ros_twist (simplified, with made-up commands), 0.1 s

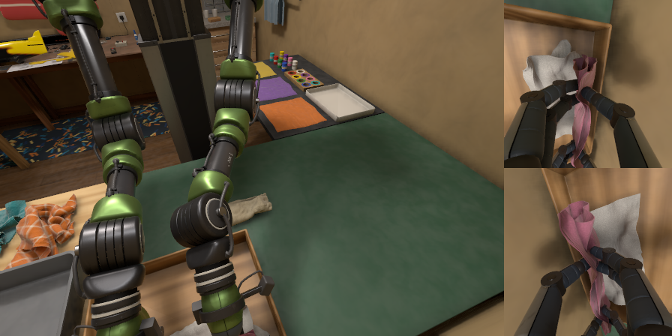R 782 -188 106, 37 0 -93, -92 13 -37, 0, tips 0 1 144, 12 12 149, -12 17 144. L 789 -48 107, 37 0 -93, 93 -1 37, 0, tips 0 -1 144, 12 -18 144, -12 -13 148. Base. Camera 861 -24 600, -69 20 -70, 32 95 -4

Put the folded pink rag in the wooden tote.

right_twist: {linear: {x: -0.034, y: 0.001, z: -0.030}, angular: {x: 0.00, y: 0.05, z: 0.00}}
right_gripper: {position: 0.000}
right_thumb: {thumb_x: 0.000, thumb_y: 0.000, thumb_z: 0.000}
right_index: {index_x: 0.000, index_y: 0.000, index_z: 0.000}
right_middle: {middle_x: 0.000, middle_y: 0.000, middle_z: 0.000}
left_twist: {linear: {x: -0.031, y: 0.001, z: -0.030}, angular: {x: 0.00, y: 0.05, z: 0.00}}
left_gripper: {position: 0.000}
left_thumb: {thumb_x: 0.000, thumb_y: 0.000, thumb_z: 0.000}
left_index: {index_x: 0.000, index_y: 0.000, index_z: 0.000}
left_middle: {middle_x: 0.000, middle_y: 0.000, middle_z: 0.000}
cmd_vel: {linear: {x: 0.000, y: 0.000}, angular: {z: 0.00}}
